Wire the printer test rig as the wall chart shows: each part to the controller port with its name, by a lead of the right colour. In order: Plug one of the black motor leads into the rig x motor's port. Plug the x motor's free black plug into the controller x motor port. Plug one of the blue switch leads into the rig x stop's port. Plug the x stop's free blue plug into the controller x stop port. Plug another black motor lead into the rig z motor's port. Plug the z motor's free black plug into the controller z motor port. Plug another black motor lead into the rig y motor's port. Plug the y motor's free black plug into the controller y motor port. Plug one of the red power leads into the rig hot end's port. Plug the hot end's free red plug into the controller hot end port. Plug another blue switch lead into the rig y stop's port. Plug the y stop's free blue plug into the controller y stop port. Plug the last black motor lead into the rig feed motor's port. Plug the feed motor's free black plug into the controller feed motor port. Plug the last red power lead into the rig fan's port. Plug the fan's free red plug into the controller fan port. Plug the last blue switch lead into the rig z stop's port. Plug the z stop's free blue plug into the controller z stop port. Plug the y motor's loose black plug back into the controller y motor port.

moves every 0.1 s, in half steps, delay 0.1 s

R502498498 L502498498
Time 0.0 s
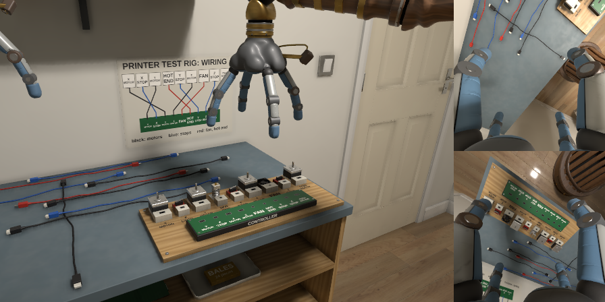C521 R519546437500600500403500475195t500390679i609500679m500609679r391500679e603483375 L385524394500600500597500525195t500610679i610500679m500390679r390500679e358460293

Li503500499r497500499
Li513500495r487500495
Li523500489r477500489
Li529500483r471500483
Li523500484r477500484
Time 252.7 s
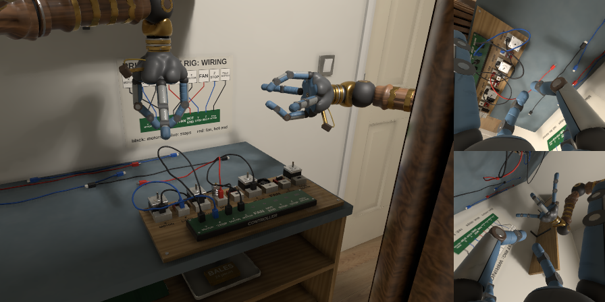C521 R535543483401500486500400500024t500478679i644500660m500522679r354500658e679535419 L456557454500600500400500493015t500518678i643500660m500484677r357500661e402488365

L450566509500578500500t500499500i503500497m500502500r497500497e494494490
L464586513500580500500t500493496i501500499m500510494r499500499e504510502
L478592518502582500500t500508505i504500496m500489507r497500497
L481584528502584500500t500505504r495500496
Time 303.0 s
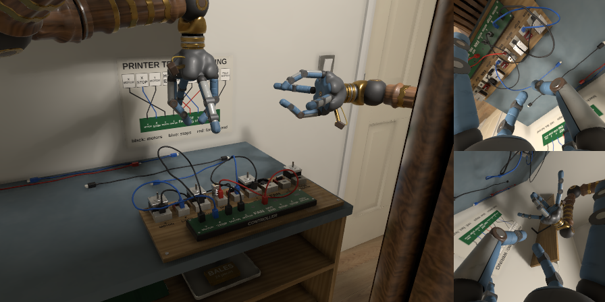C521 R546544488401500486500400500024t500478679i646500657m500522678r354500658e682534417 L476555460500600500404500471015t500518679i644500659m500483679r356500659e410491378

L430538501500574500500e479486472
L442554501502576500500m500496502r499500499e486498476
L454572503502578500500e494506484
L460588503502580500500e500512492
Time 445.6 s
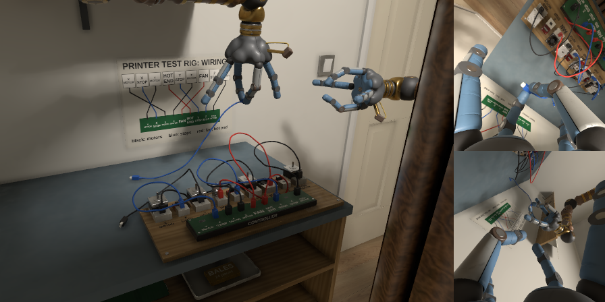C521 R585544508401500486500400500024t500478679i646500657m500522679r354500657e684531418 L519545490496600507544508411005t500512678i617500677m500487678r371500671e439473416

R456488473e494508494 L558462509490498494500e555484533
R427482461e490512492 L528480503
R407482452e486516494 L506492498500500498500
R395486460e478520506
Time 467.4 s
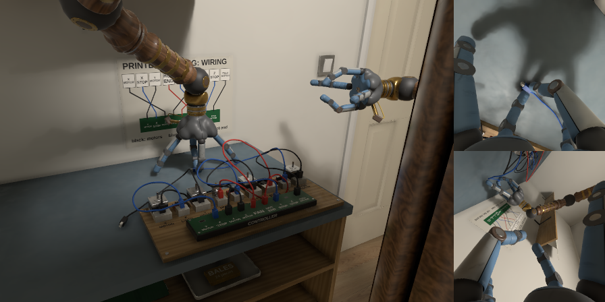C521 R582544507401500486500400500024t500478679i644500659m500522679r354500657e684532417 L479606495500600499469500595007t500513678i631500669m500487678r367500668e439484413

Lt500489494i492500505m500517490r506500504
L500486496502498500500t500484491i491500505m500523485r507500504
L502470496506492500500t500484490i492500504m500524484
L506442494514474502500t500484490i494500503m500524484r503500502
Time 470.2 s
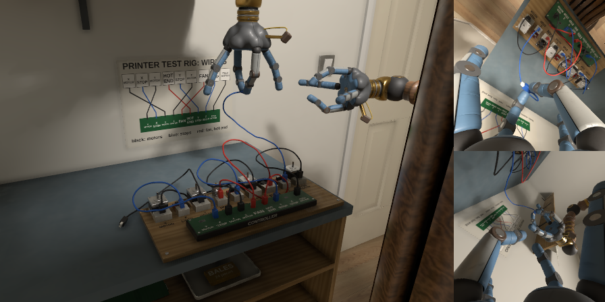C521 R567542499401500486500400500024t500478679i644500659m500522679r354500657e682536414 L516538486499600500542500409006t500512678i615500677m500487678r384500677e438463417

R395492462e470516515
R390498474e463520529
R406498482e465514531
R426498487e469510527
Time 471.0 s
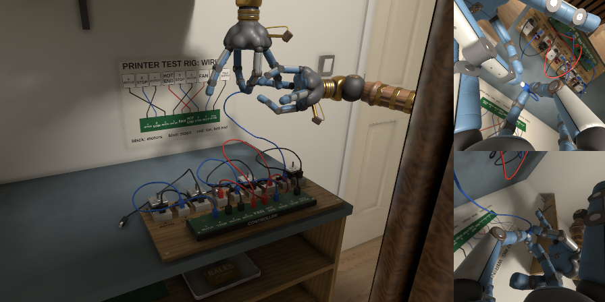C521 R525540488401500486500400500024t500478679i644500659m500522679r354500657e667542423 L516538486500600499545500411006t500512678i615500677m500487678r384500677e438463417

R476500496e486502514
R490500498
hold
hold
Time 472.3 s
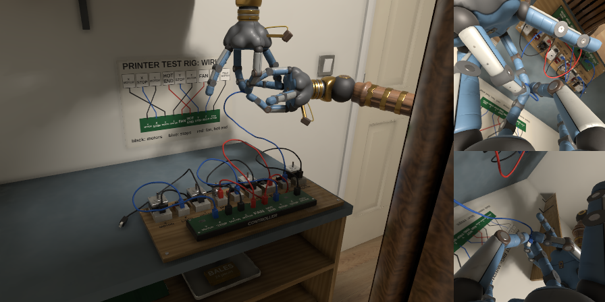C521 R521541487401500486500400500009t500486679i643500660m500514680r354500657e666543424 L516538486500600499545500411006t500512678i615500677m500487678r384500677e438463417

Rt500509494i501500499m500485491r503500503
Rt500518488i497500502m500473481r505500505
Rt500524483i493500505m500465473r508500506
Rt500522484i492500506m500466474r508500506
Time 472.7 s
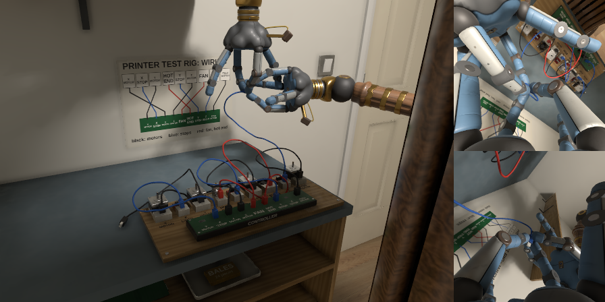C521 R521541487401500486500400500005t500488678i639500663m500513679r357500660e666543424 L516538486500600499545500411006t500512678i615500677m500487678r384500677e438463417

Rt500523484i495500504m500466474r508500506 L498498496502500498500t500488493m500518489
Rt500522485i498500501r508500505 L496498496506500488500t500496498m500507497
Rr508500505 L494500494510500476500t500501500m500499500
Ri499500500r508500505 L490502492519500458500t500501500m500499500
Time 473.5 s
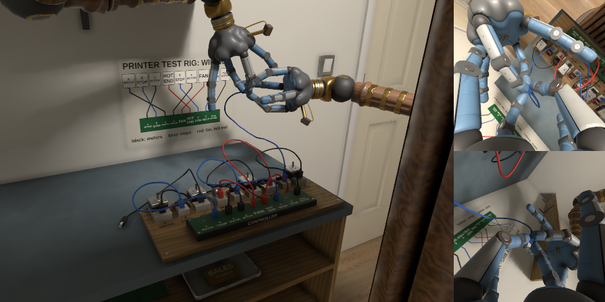C521 R521541487401501486499400500004t500488677i626500672m500512678r376500673e666543424 L516539485539590519544499410011t500515678i615500677m500484678r384500677e418483395

Ri496500502 L494510494533500433500t500502501i511500494r489500494e462594379
L492510494535500433500t500502501i520500489r483500491e484598388
L492510496531500437500i520500488m500499501r480500489e512612404
Ri497500501 L492510498527498442500t500502500i515500490r484500489e539622425
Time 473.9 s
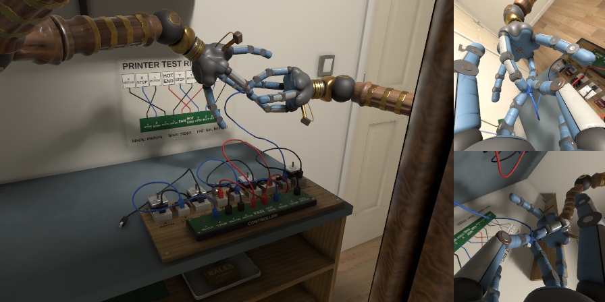C521 R521540487401500487500400500004t500488677i620500675m500512678r384500676e666543424 L515539485579549538543500410017t500518679i629500670m500481678r372500671e411509364

L496510498523498454500i512500491r490500492e557620443
L500506498517498468500r491500492e567608459
Ri497500501 L502502498508500484500i506500495r489500491
hold
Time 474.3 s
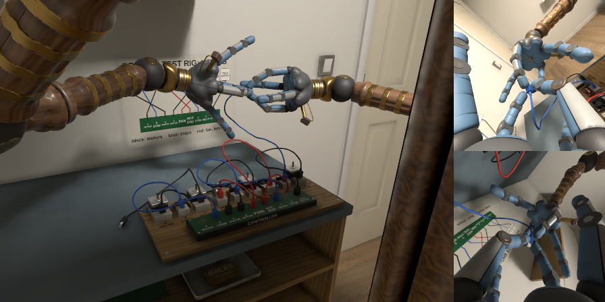C521 R521541487401501486499400500004t500488677i617500676m500512678r384500677e666543424 L515540485588518543544500410020t500520679i643500660m500481679r361500664e421529355

L500500498500500498500i502500498r495500496
Lr499500499
hold
Lt500498500m500503500
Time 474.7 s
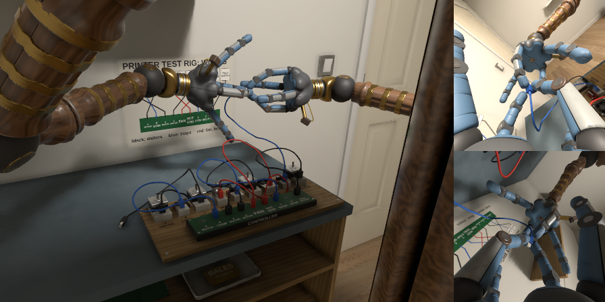C521 R521541487401500486500400500004t500488677i615500677m500512678r384500677e666543424 L515540485589517543544500410019t500520678i646500657m500481679r355500659e422530354

Lt500496500m500505500
Lt500496500m500505500r498500498
Lt500496501m500506500
Lt500496500m500506499
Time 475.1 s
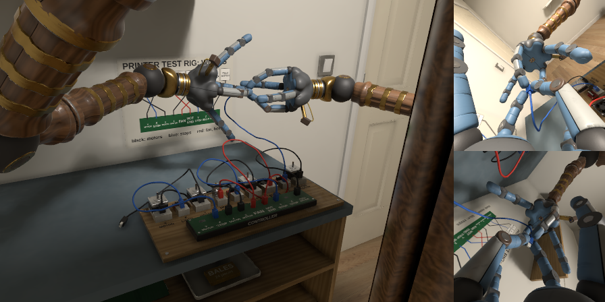C521 R521541487401500486500400500004t500488677i615500677m500512678r384500677e666543424 L515540485589517543544500410013t500516679i646500657m500484679r356500660e422530354

Lt500495500m500504500
Lt500488493i497500503m500518489r499500499
Lt500477483i495500504m500535473r502500502
Lt500468474i492500506m500546457r506500505
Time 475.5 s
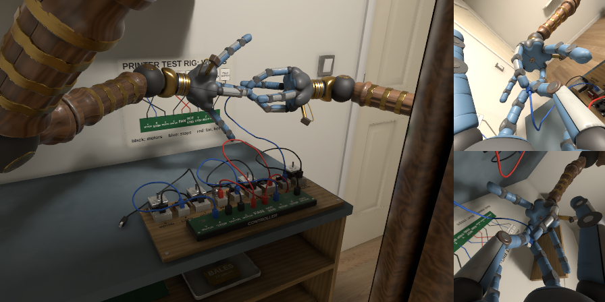C521 R521541487401500486500400500004t500488677i615500677m500512678r384500677e666543424 L515540485589517543544500410006t500513679i645500658m500487680r357500661e422530354

Li492500506m500544460r508500506
Li492500506m500545460r508500506
Li492500505m500544461r506500504
Li492500505r502500501
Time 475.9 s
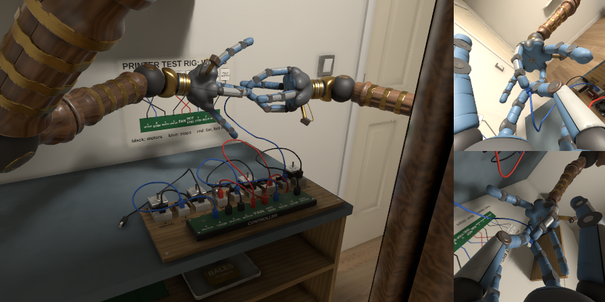C521 R521541487401500486500400500004t500488677i615500677m500512678r384500677e666543424 L515540485589517543544500410004t500513678i636500665m500488678r368500669e422530355

Li506500494r493500495
Rt500521486m500465473 Lr493500495
Li509500493
Lr493500495
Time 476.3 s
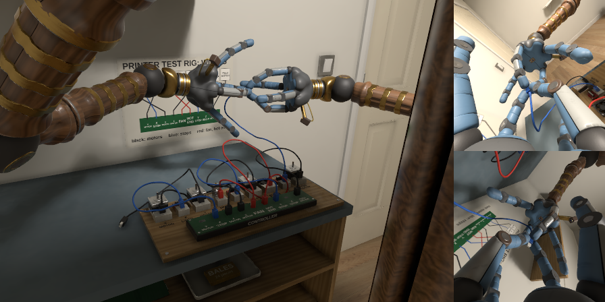C521 R521541487401500486500400500004t500488677i615500677m500512678r384500677e666543424 L515540485588517543544500410004t500513678i637500662m500488678r369500670e422530355

hold
hold
Lr493500494
hold
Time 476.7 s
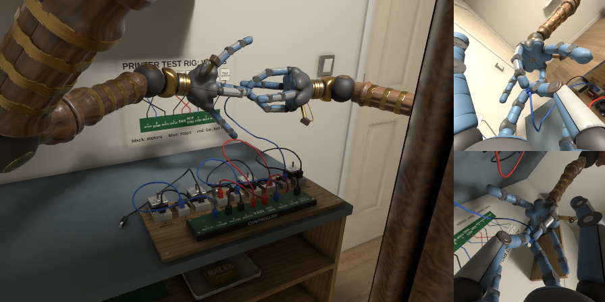C521 R521541487401500486500400500004t500488678i615500677m500512678r384500677e666543424 L515540485588517543544500410004t500513678i640500661m500488678r363500666e422530355

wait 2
Rt500511493m500481488
Rt500501500m500499500
Rt500499500m500501500
Rt500499500m500501500
Rt500498499m500501499
Rt500497499i502500499m500502499r498500499
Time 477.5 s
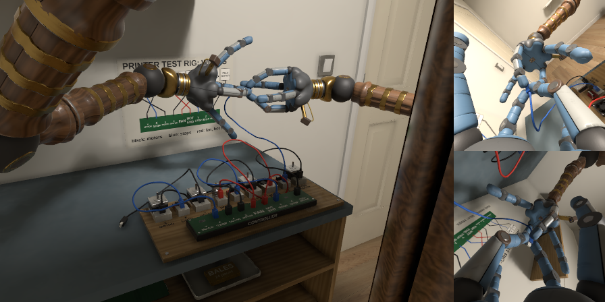C521 R521541487401500486500400500009t500486678i615500677m500515679r384500677e666543424 L515540485588517543544500410004t500512678i640500661m500488678r363500665e422530354

Rt500493500i514500493m500507499r487500493
Ri517500491m500507500r483500491
Rt500496501i517500490m500505500r479500487
Ri516500489r486500491
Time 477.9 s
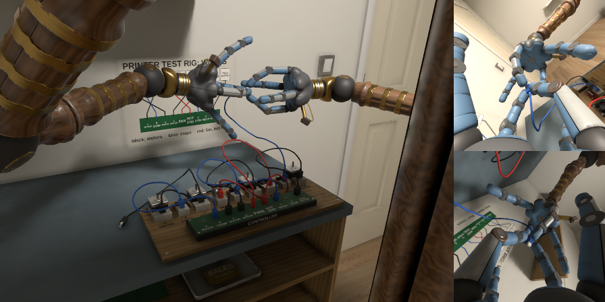C521 R521541487401500486500400500020t500480678i626500672m500520678r374500671e666543424 L515540485589517543544500410004t500512678i640500661m500488678r363500665e422530354

R504498498i514500490r489500492
R512498498i510500492r493500495
R528498501r494500495
R548498503i502500498r496500497
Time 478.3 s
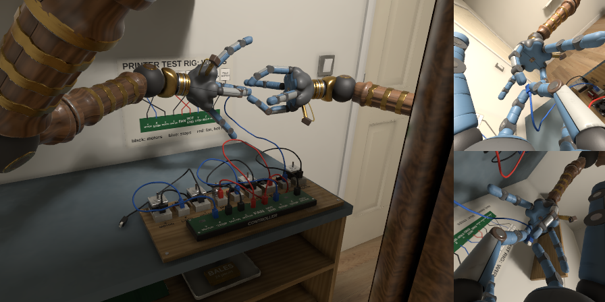C521 R523541487401500486500400500023t500479679i644500660m500522678r357500660e667543422 L515540485589517543544500410004t500512678i640500661m500488678r363500665e422530354

R572498507i504500496e528490479 L502496496498500508500
R594500512r499500499e538484475 L504494494492500520500
R602500514e536484475 L504492494483500534500e445408541
R596500518e528486483 L504490494477500546500e451392561
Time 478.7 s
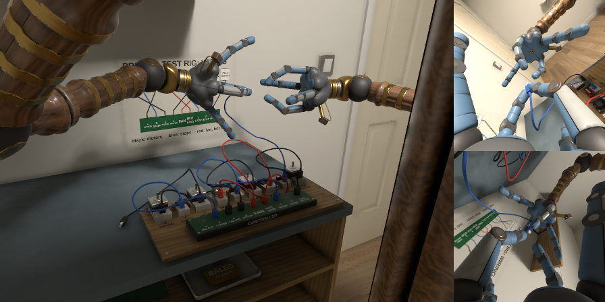C521 R540541490401501487499400500023t500479679i643500660m500522678r355500658e675540415 L515540485586528542544500410004t500512678i640500661m500488678r363500665e414518359

R590502522e522486490 L504488494475500554500e469392575
R591508530i503500497e520484498 L512488488471500559500e492408588
R593510538i504500496e516482508 L520488476469500561500e518428600
R577508533e512484514 L537496451471500559500e526424600
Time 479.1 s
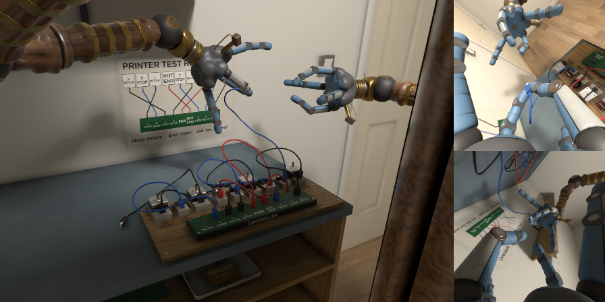C521 R558542495401500487499400500023t500479679i643500660m500522678r354500658e679538413 L516540483570563534544500410004t500512678i640500661m501488678r363500665e410502372

R552504523i503500497e506488514 L553508421473498556500
R524500508 L564520397473500554500
L566530385473500552500
R498498498i503500497 L568536385475500550500e586442610
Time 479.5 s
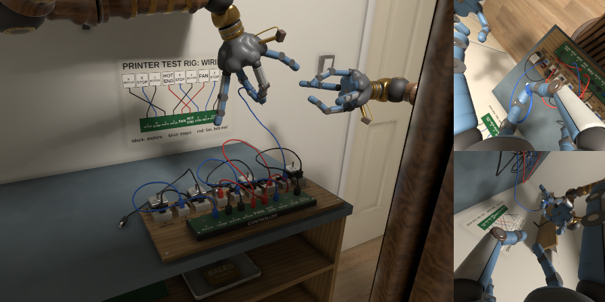C521 R571543501401500486500400500023t500479679i642500661m500522678r354500657e682535414 L528544464532594515545500411004t500512678i640500661m501488678r363500665e421480398

L568542387475500548500e606454610
Ri503500497 L566546393475502546500e626472604
Ri503500497 L562550399475502546500e640510591
Ri503500497 L550558415477500540500e629536566
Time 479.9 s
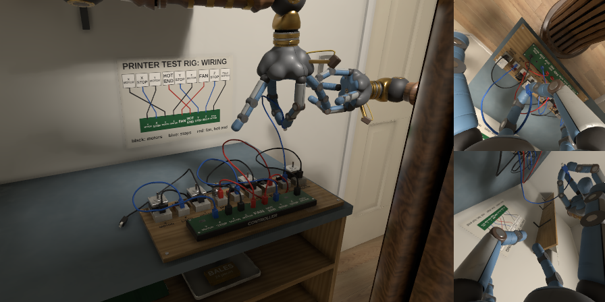C521 R571543501401500486500400500023t500479679i640500663m500522678r354500657e682535414 L541553441497600499545501411004t500512678i640500661m501488678r363500665e446475420

Ri503500497 L535572437483500528500e597542540
Ri503500497 L519586460490500516500e562546517
Ri503500497 L506598480e530556499
L498596496e514554490
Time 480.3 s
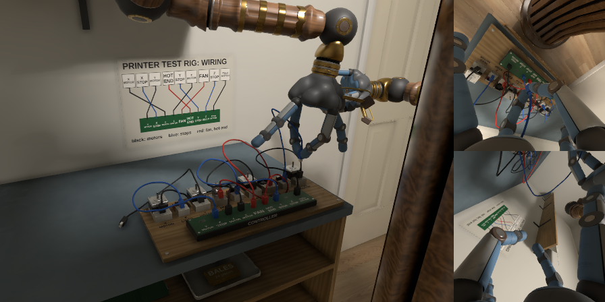C521 R571543501401500486500400500023t500479679i638500664m500522678r354500657e682535414 L547568430478597489546500411004t500512678i640500661m501488678r363500665e460482425

Ri505500496 L494584506e506540490
Ri506500495 L490562520
L481534536
Ri505500496 L479514536
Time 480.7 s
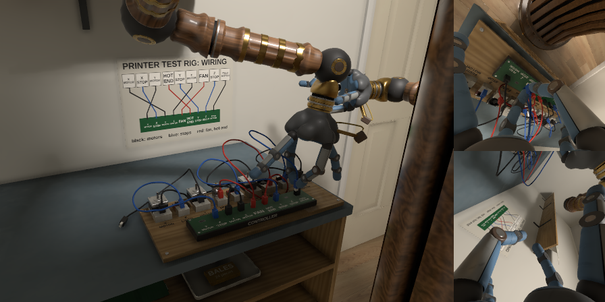C521 R571544501401500486500400500023t500479679i639500663m500522678r354500657e682535414 L545587433478597488546499411004t500512678i640500661m501488678r363500665e462492423

Ri505500496 L483506528
Ri505500496 L490502516
Ri504500496
hold
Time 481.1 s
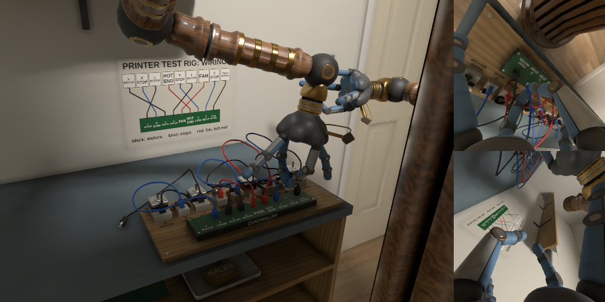C521 R571544501401500486500400500023t500479679i644500660m500522678r354500657e682535414 L542589439479597488546499411004t500512678i640500661m501488678r363500665e460492423

Ri503500497
Ri505500496
hold
Ri503500497
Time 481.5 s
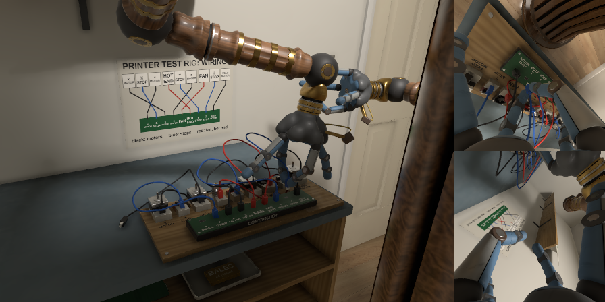C521 R571543501401500486500400500023t500479679i645500659m500522678r354500657e682535414 L543589439479597488546499411004t500512678i640500661m501488678r363500665e460492423

hold
L500508498
L500520500
L498522498e508508500
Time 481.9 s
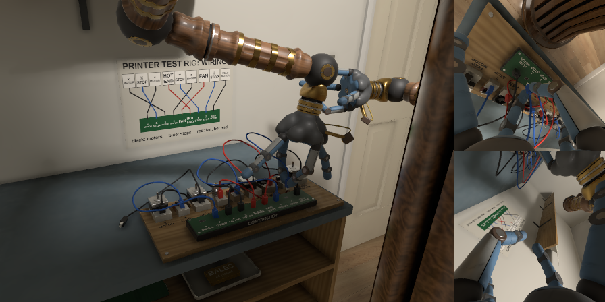C521 R571543501401500486500400500023t500479679i646500657m500522678r354500657e682535414 L543590439479597488546499411004t500512678i640500661m501488678r363500665e461493422

L498518498e506506500
L500514498e506506500
L500512496
L500510496
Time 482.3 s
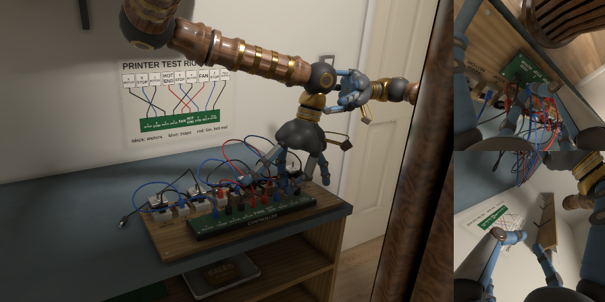C521 R571544501401500486500400500023t500479679i646500657m500522678r354500657e682535414 L542594439478597488546500411004t500512678i640500661m501488678r363500665e462494422

L500508498
L500506498
hold
L498504496
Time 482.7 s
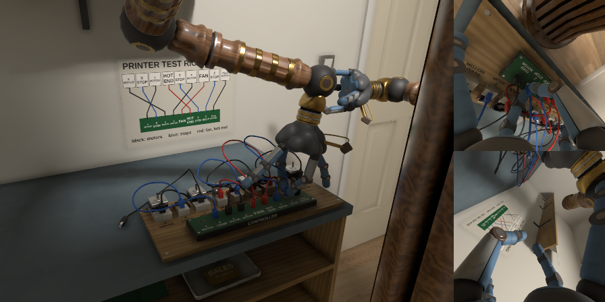C521 R571543501401500486500400500023t500479679i646500657m500522678r354500657e681535414 L543595439478597489546500411004t500512677i640500661m500488678r363500665e462495422

hold
hold
L498508496
L498510496
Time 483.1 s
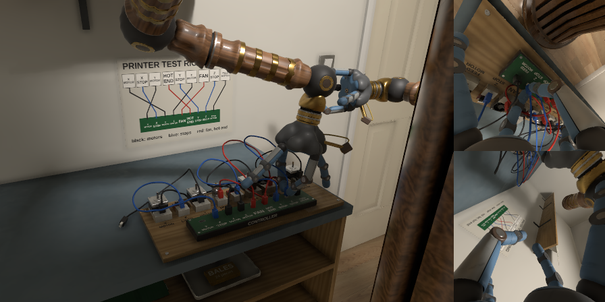C521 R571544501401500486500400500023t500479679i646500657m500522678r354500657e681535414 L543596439478597489546500411004t500512677i640500661m500488678r363500665e462495422

L498512498
L498514498
L498512496
hold
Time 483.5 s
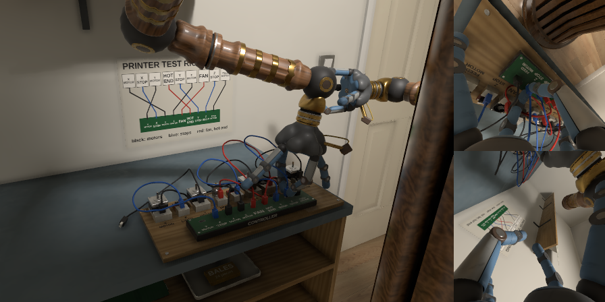C521 R571543501401500486500400500023t500479679i646500657m500522678r354500657e681535414 L543597439478597488546500411004t500512677i640500661m500488678r363500665e462496422

hold
hold
L498500498t500498499i506500497m500518488r495500495
L498494498t500511502m500488500
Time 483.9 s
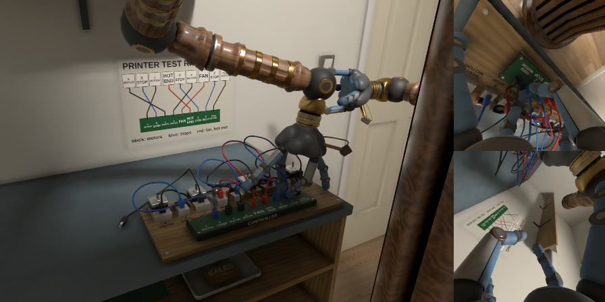C521 R571543501401500486500400500023t500479679i646500657m500522678r354500657e682535414 L542597439478597489546500411005t500513678i642500660m500488678r363500665e462496422

Lt500512501m500486500
L500494496t500510500m500484501r494500495
L500488496t500502500m500488502
L500480498t500498500
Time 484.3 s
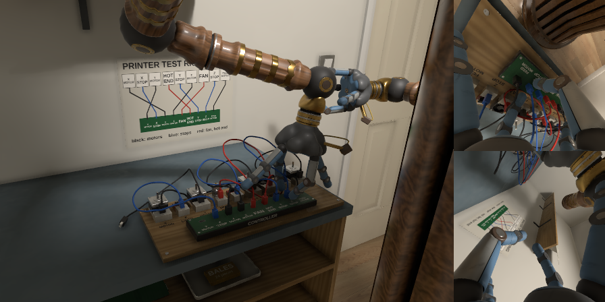C521 R571543501401500486500400500023t500479679i646500657m500522678r354500657e682535414 L543595439478597489546500411031t500525679i646500658m500474678r361500664e462495422

L508472502t500496500m500502501r495500496e508482510
L516464506500500498500m500506500r495500496
L516456506504500490500m500506500r495500496
L510450504510500482500m500504500r496500496
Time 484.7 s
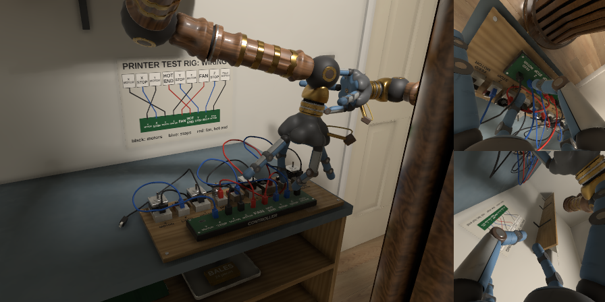C521 R571544501401500486500400500023t500479679i646500657m500522678r354500657e682535414 L545589441480597489545499411026t500521679i646500658m500476679r358500661e462492423

L502448500515500472500
L496450494515500470500e423490465
L496468496508500480500
hold
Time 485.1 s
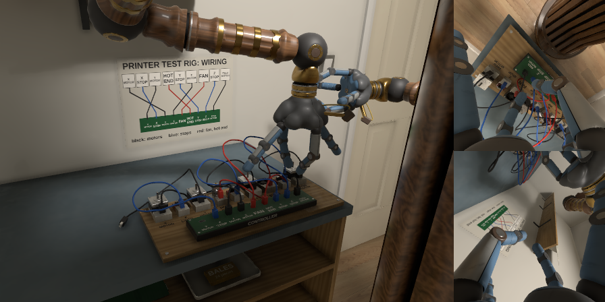C521 R570543501401500486500400500023t500479679i646500657m500522678r354500657e682535414 L546578441500600499545500411023t500521679i646500658m500478679r354500658e447489417

L502500498500500500500
hold
Lt500501500i504500496m500499500
Li503500497r504500502
